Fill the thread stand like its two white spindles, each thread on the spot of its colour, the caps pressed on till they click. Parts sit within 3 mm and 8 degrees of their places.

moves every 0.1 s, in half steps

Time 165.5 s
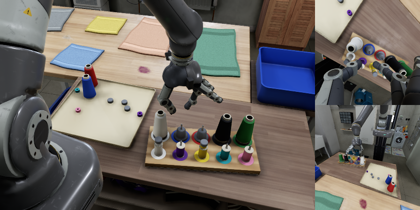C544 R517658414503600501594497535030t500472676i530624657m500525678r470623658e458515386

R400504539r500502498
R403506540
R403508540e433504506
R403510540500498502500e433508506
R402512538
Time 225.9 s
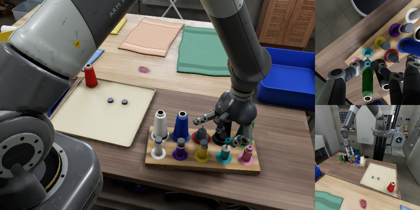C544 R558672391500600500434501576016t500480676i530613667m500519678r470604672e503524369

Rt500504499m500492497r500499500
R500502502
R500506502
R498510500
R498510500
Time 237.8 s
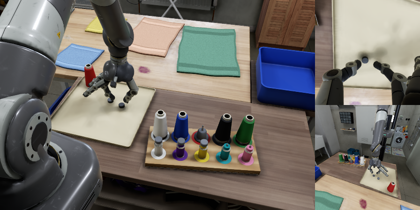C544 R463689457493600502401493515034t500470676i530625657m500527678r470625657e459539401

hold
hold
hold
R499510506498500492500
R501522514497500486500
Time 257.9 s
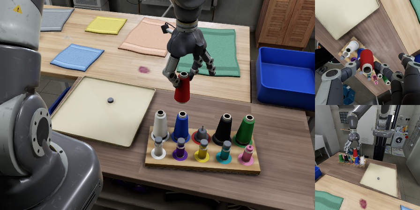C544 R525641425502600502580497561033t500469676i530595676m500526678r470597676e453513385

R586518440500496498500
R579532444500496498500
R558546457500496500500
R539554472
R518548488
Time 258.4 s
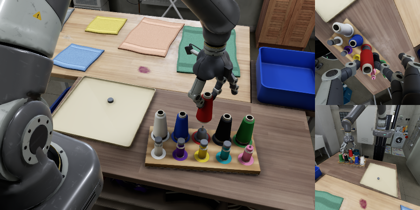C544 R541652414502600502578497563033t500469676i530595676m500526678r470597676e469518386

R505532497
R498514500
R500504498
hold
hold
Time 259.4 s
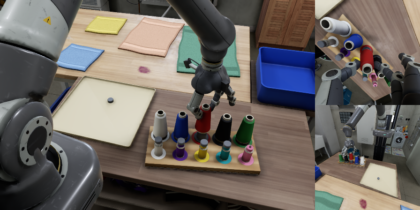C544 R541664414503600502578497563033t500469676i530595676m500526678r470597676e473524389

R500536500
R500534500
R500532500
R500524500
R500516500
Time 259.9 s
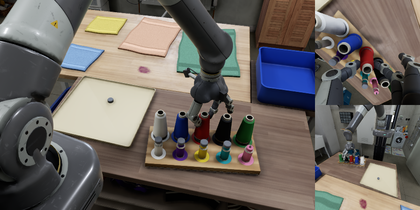C544 R541673414503600502578497563033t500469676i530595676m500526678r470597676e476530392

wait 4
R500500500t500507498m500489497
Rt500501500m500499500
Rt500498500m500501500
Rt500497500m500502500
Rt500496500m500503500
hold
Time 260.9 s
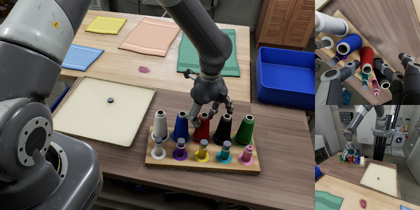C544 R541673414503600502578497563041t500465676i530595676m500529679r470597676e476530392

Rt500499500i500507497m500504500r500507497
Rt500501500i500518490r500516491
R498492500t500496500i500520488m500506500r500515491
R495476503i500518488r500510493
R479462513t500501500i500515489m500497499r500514488
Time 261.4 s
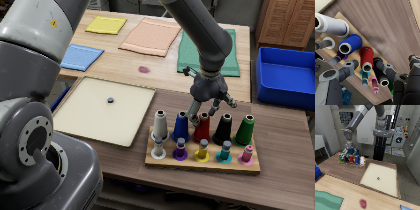C544 R540670414503600502578496563050t500462676i530618663m500536679r470613667e475529392

R457454525t500507499i500507494m500489498r500510491
R435456538498504500500t500503500i500505496m500496500r500510491
R421466548t500505500m500497500r500508493
R412482552499504502500i500501499m500497499r500507494e426492510
R406492556499504502500t500507498i500496503m500487496r500502498
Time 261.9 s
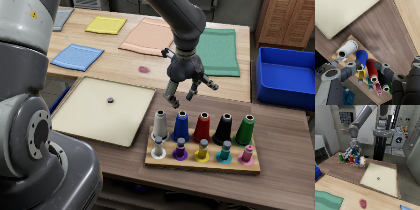C544 R520661426502600502580497560034t500469676i530623659m500527677r470621660e459522392

R408498555499504502500t500512496i500493506m500481494r500497503
R408502555499504502500t500502500i500503497m500500501r500503497
R410508555500504500500t500497502i500509492m500510504r500505496
R410512555500504500500i500509492m500512504r500506495
R410516555499504502500i500505496e441524512
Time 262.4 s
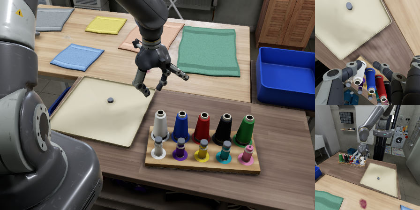C544 R495663441501600501582498557031t500472676i530623659m500526678r470624657e441524394

R410520555i500503497e442530514
R412524552500504502500t500499500i500502498
R412528552t500499500i500501499
R412532552500504502500
R416536551
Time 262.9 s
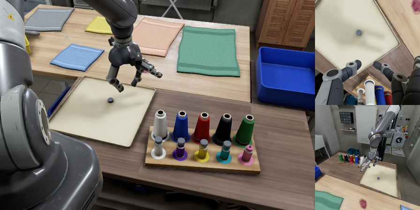C544 R470670456500600500584500554033t500471676i530625657m500527678r470624658e426534398

R420544550500504500500
R421552548
R431560539500502502500e466562514
R449564529
R469558518502502501500
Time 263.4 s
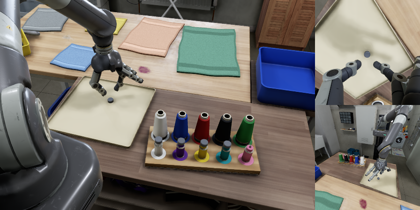C544 R452686466500600499585501552033t500471676i530625657m500527678r470624658e417550402

R488542509
R499526502
R502510500
hold
hold
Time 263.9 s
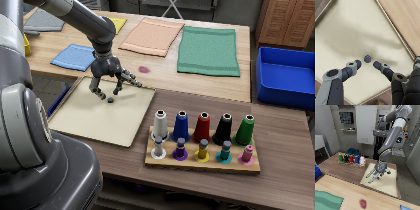C544 R452691467499600500586501552033t500471676i530625657m500527678r470624658e417555404

hold
R500508500
R500518502
R502526501
R502526501t500504500m500496500
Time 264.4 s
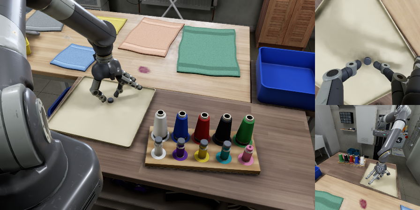C544 R452695467499600500586501552033t500471676i530625657m500527678r470624658e417557404

R500520500t500505500m500495500
R500514498t500505500m500495500
R500508500t500505500m500495500
Rt500505500m500495500
Rt500505500m500495500
Rt500502499i500499501m500497499
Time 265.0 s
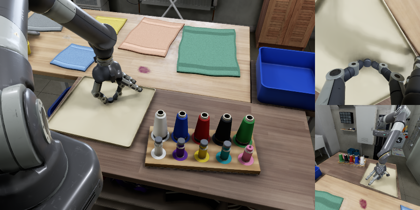C544 R452697467499600500586501552021t500477676i530625657m500521679r470624658e418559405

Rt500502499i500495505m500496498r500497502
Ri500493506r500495504
Rt500503499m500494498r500496504
Rr500499500
hold
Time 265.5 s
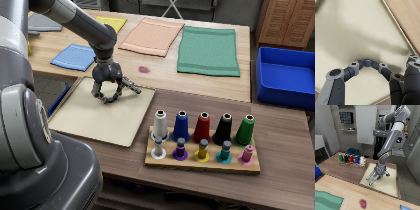C544 R452697467499600500586501552020t500477676i530615665m500520678r470617664e418560405

Rt500503499i500502498r500498501
Rm500495499r500494504
hold
hold
hold
R500500500
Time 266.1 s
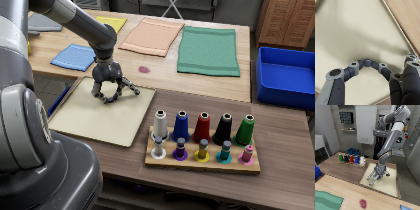C544 R452697467499600500586501552020t500477676i530612668m500520678r470611667e418560405

R500496500
R500494500
R500492500
R500488498
R501478498
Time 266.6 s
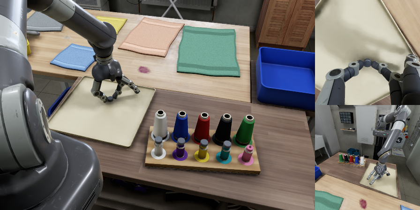C544 R452695467499600500586501552020t500477676i530612668m500520678r470611667e418558405

R507466494
R520448487
R536434479
R556428468e515440484
R568432457e523440484
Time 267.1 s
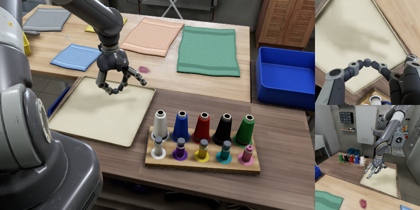C544 R461679461499600500586500552020t500477676i530612668m500520678r470611667e420545401

R577442453
R582450449
R584456447
R586460446
R588464446
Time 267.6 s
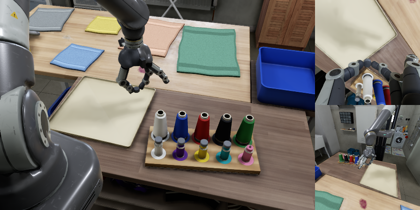C544 R484666447499600500586500552020t500477676i530612668m500520678r470611667e432530397

R588466446
R590470445e547476489
R589474443
R587478444
R592478445
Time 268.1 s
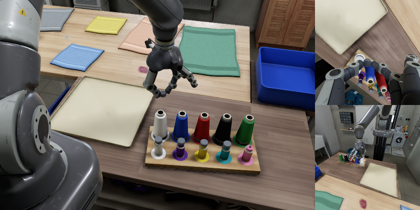C544 R508659432499600500586501552020t500477676i530612668m500520678r470611667e447523393

R591482443
R591484443
R591488443e555500491
R591490443
R591494443
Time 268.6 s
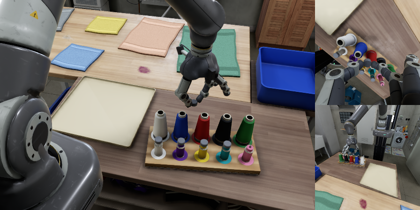C544 R534655416499600500586501552020t500477676i530612668m500520678r470611667e463521390

R593496443
R593502443500500498500
R591506443
R589512443e565526488
R589518443e568532490
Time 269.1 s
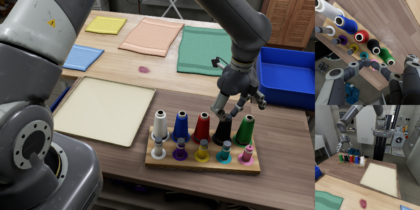C544 R559657401499600500586501552020t500477676i530612668m500520678r470611667e482525386

R586532446e571540487
R579542452e570544485
R561550463e559546490
R539552476e544542495
R518544488e527532500
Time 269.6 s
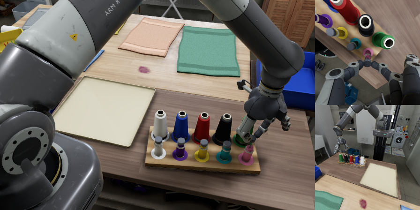C544 R576669390499600499586501552020t500477676i530612668m500520678r470611667e499537383

R507530496
R501514498
hold
R498500500500500500500
hold
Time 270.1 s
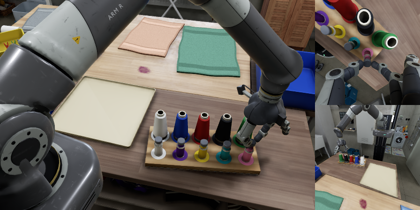C544 R576672390500600500586501552020t500477676i530612668m500520678r470611667e501540383

hold
R500504500
R500510500
R500510500
R500508500
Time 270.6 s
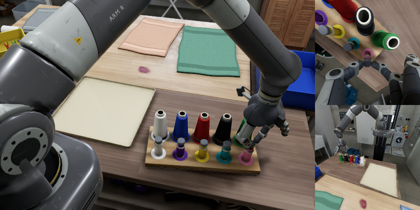C544 R576674390500600500586501552020t500477676i530612668m500520678r470611667e501541383

R500508500
R500508500
R500508502
R500506502
R498504500i500505496m500494498
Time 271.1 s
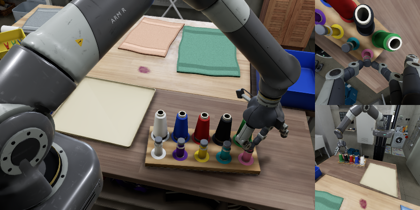C544 R576676390499600500586501552020t500477676i530612668m500520678r470611667e502542384

hold
R500500500
hold
Rt500502500i500503497m500496499
Rt500501500i500501499m500499500
Rt500499500i500501500m500501500
Rt500498500m500502500
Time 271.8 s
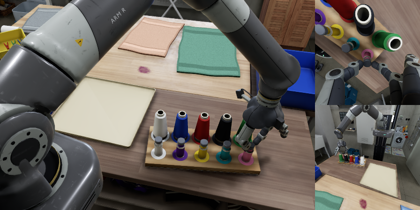C544 R576676390500600500586501552022t500476676i530611668m500521678r470611667e502542384

Rt500497500m500503500
Rt500497500i500501500m500503500
Ri500502499m500503500r500503498
Ri500507494r500508494
R500498500i500508494r500511492
R500486500503500495500i500509493r500509493
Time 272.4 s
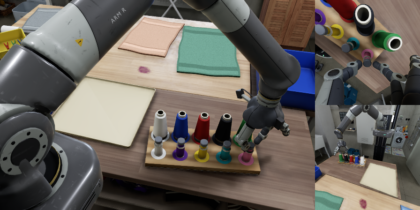C544 R576676390500600500586500552029t500473676i530619662m500525678r470620661e502542383

R500476500504500493500t500505500i500507494m500495500r500507494
R498480500t500506500m500494500
Rt500506500m500494500
Rt500506500m500494500
Rt500506500m500494500
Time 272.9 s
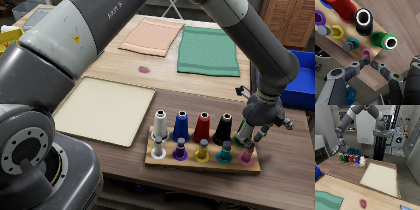C544 R576673390503600502586497552014t500480676i530622659m500518679r470625657e500538383

Rt500506500m500494500
Rt500506500m500494500
Rt500506500m500494500
Rt500506500m500494500
Rt500502499m500497499
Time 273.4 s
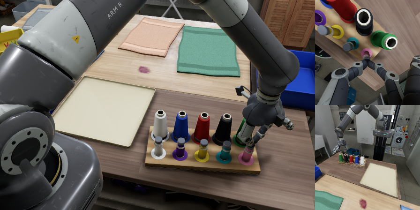C544 R576673390503600502586497552000t500488676i530622659m500509679r470625657e500538383

Rt500508497i500501499m500488495r500498503
R500504500t500516492i500498502m500476487r500495504
R500510500t500518491i500492506m500473485r500493506
R500516500t500512495i500489508m500482491r500492506
R500522500t500505498i500489508m500491496r500492506
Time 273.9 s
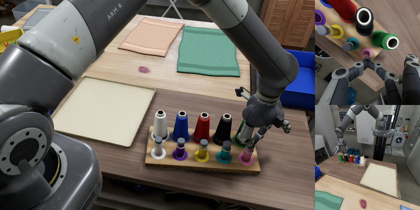C544 R576674390503600502586497552000t500490675i530608670m500507677r470616663e501539383

R500528502t500512494i500496502m500480490r500492506
R500536502t500521489i500503498m500467481r500492505
R500540502t500523488i500504497m500465478r500492505
R500542502t500524488m500464478r500492505
R500544502i500503498m500465479r500492505
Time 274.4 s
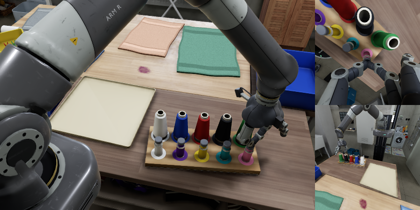C544 R576674390503600502586497552000t500490674i530604673m500507676r470604671e502540383

R502542501r500492504
R502530501r500492504
R500518502r500494503
R500504502
R500490502
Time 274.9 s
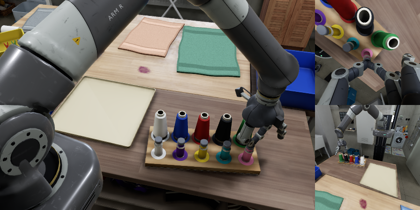C544 R576674390502600501586497552000t500491674i530605673m500507677r470595676e501539383

R502480501
R500474500m500464478
R500484498
hold
hold
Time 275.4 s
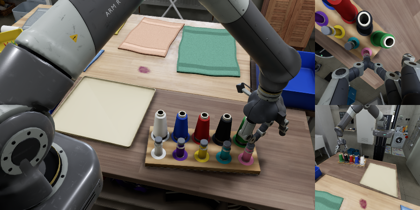C544 R576670390503600502586497552000t500491674i530605672m500507677r470595676e500536382

hold
R496486499t500522488m500465478e490492502
R491472496t500519489m500469481r500497501e482480500
R478458487t500506495i500505496m500484490r500505497e474460494
R465448475t500482500i500509494m500513499r500519490e466446488
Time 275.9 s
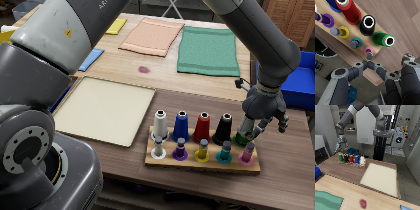C544 R573663388503600502586496552000t500489674i530605672m500507676r470597675e496532381

R451440469t500471501i500516488m500534502r500523487
R442438463m500536503r500520486
R437442460t500477501i500509493m500524502r500513490
R434450456i500506495r500509492
R438462457t500493500i500505496m500502500r500505496
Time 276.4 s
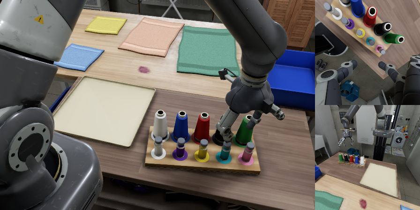C544 R557648377503600502586496552062t500457676i530619662m500542679r470623658e483512374

R444476464i500505496
R461496474i500505496
R478510485i500504496
R490510494m500499499
R498504499t500501500
